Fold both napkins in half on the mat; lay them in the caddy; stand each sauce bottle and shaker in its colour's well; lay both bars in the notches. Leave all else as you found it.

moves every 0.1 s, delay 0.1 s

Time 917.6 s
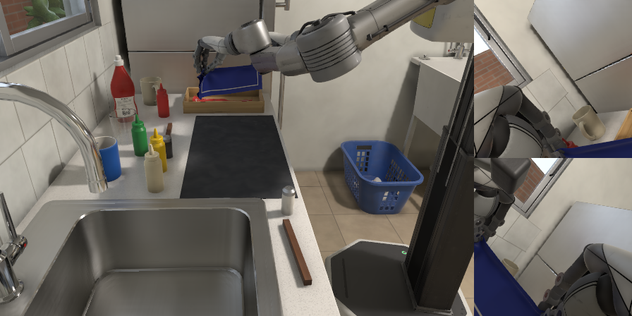C528 R516571561449580531432441543000t517542635i525555636m507554637r489551632e604572606 L474571541459587529570550449000t517457634i525443635m506443635r489448631e545532431

R498501533501510501500t502516495e511505500 L493501552500507500500t501490497e490499549
R498501533501510501500t502516495 L494502552500507501500t501490497e493499550
R498502532501510501500t502516495 L494503551500507501500t501490497e495499552
R497503532501510501500t502516495 L494504551501507500500t501490496e498499554
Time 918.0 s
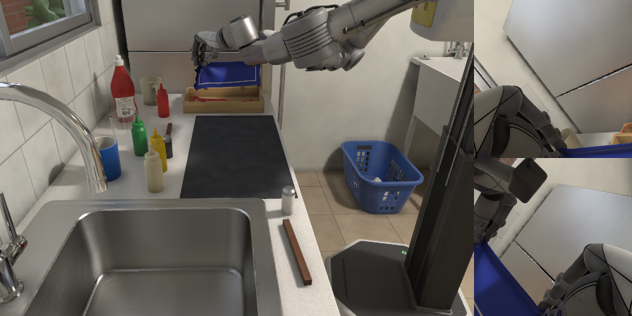C528 R515571577454580539440439552000t517542636i525555636m507554637r489551632e607573608 L470571564463587534564550441000t517456634i525442636m506442635r489448631e540531452

R497504531501510500500t502516495 L495505549501507500500t501490496
R498507529501509500500t502516494e506504497 L496508546500506501500t501490496
R499514525501507501500t502516494e511508493 L498514540500505501500t501490497
R500521520500506501500t502516495 L500521532500504501500t501490497
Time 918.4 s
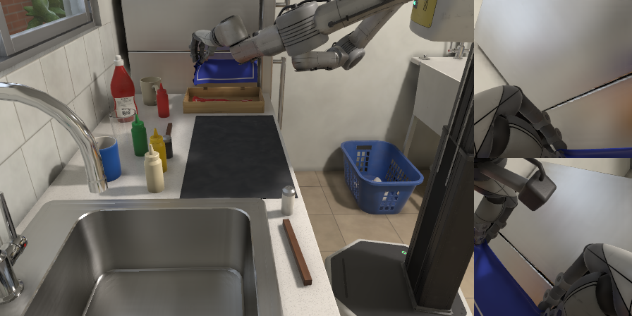C528 R513574591460579546448439560000t517542636i525555636m507554637r489551632e609574609 L466574586467587538558550435000t517456634i525443635m506443635r489448631e540530474

R500526512500504500500t502516495 L500527520t501490497
R500529505500502500500t502516495 L501531509500501501500t501490497
R501529499t502516495 L502531500500500500500t501490497
R501526493498500499500t502516495 L502527494499500499500t501490497
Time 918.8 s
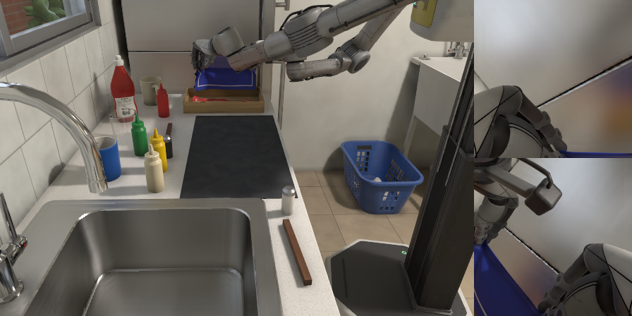C528 R513585598463579549452439563000t517542636i525555636m507554637r489551632e614576608 L466585596469587539554550432000t517456634i525442635m506442635r489448631e548536492

R501522488496499497500t502516495e499503492 L502522488498499498500t501490496
R501517485494499495500t502516495e497502491 L502516484496499497500t501490496
R501511483493498494500t502516494e497502490 L502511483496498497500t501490496
R501507483492497494500t502516494e498501491 L501506483496498497500t501490497
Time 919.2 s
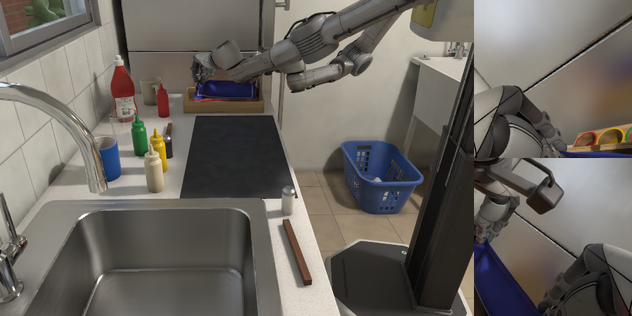C528 R513596594466583544450444566000t517542636i525555636m507554637r489551632e615578604 L466596592471589536556546431000t517456634i525442635m506442635r489448631e552540495

R501505485492497495500t502516494 L502505484495498496500t501490497
R501505486493497495500t502516495 L502505485495497496500t501490497
R501507487493497494500t502516495 L502508485495497496500t501490497
R501508488492497493500t502516495 L502509487495498496500t501490497
